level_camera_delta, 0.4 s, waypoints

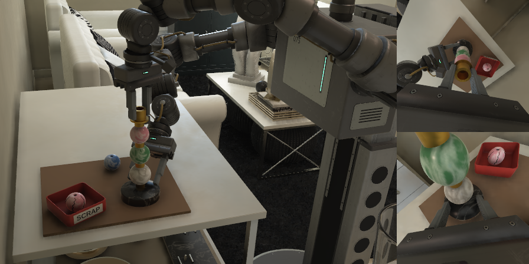R -119 633 1024, -23 64 -73, -96 0 30, 62. L -126 432 1001, 0 100 0, -67 0 -74, 33. Base. Camera 1483, 2 43 90, 100 -4 0

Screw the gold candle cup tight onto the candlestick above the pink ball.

R500504500501500500501 L500502500500610500489 B500500500
